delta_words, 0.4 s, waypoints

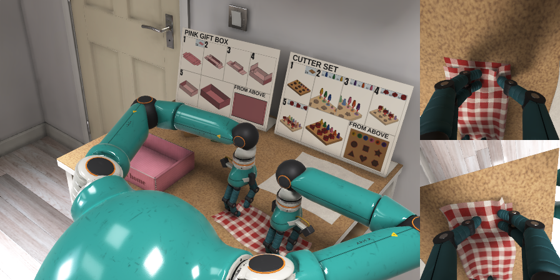R 189 879 884, 0 100 -1, -78 0 -63, 28, tips 0 -24 146, 12 21 147, -12 21 147. L 91 879 1055, -1 100 -1, 77 1 63, 26, tips 0 21 145, 12 -22 147, -12 -22 147. Base. Camera 897, 0 53 85, 100 0 0

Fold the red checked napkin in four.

R left 4 down 4 away 1 cw 1 open 3t500501499i500504502m500503501 L left 1 down 5 away 6 cw 1 open 4t500505501i500500500m500501500 B500500500
